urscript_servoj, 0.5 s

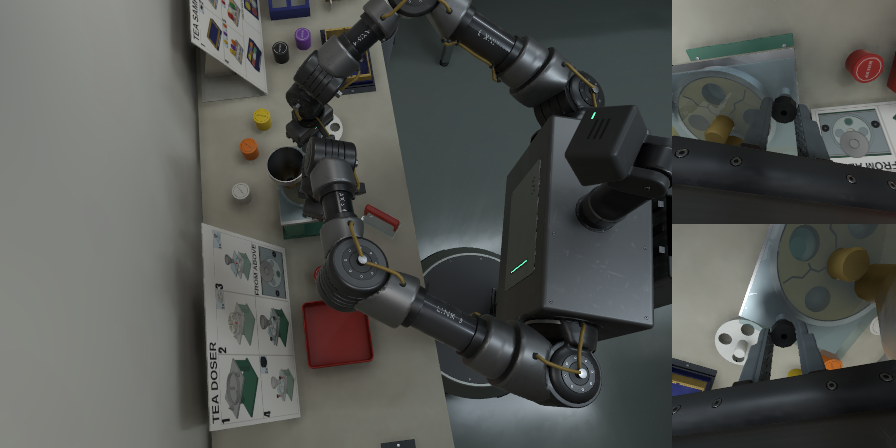R joints 114 20 -132 88 -53 24 -168, 595 -214 967, 2 7 -100, 56 83 6, 26. L joints 102 -9 -105 72 -75 13 168, 545 -54 967, 7 -3 -100, 7 100 -3, 26. Torso joints 732. Camera 410 365 2114, 7 -32 -95, -98 -18 -2
servoj([1.9908, 0.3497, -2.2992, 1.5364, -0.9334, 0.4196, -2.9286]) # right
rq_move(195) # right
servoj([1.7856, -0.1588, -1.8336, 1.2610, -1.3085, 0.2317, 2.9368]) # left
rq_move(195) # left
set_torso([0.732])

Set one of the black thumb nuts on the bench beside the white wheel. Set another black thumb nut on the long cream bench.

servoj([1.9753, 0.3715, -2.2578, 1.5430, -0.9606, 0.3929, -2.7400]) # right
rq_move(160) # right
servoj([1.8076, -0.1528, -1.8737, 1.2810, -1.2535, 0.2667, 2.7576]) # left
rq_move(161) # left
